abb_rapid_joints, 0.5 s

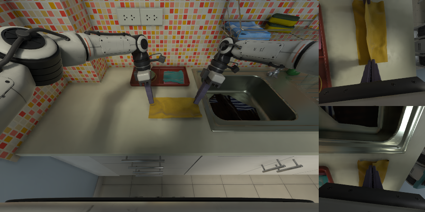R joints 97 30 -114 61 -53 79 -62, 537 -187 39, -21 29 -93, -97 5 24, 2. L joints 97 4 -119 47 131 -80 128, 540 41 38, -23 -15 -96, -97 -5 24, 2. Torso joints 406. Base. Head 0 50. Camera 147 0 470, 64 0 -77, 0 -100 0
T_ROB_R: MoveAbsJ [96.8,30.2,-114.5,61.4,-52.8,78.6,-62.4], vmax, fine, tool0;
T_ROB_R: g_MoveTo 1.8;
T_ROB_L: MoveAbsJ [97.1,4.1,-119.1,47.3,131.0,-80.3,128.5], vmax, fine, tool0;
T_ROB_L: g_MoveTo 1.8;
Set_torso [405.5];
Set_base [0.0,0.0,0.0];
Set_head [0.0,50.3];

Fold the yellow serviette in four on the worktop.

T_ROB_R: MoveAbsJ [96.1,29.3,-114.3,59.5,-52.5,79.3,-63.2], vmax, fine, tool0;
T_ROB_R: g_MoveTo 19.8;
T_ROB_L: MoveAbsJ [96.1,3.6,-118.3,45.4,130.3,-81.1,127.8], vmax, fine, tool0;
T_ROB_L: g_MoveTo 19.8;
Set_base [0.0,-0.1,0.0];
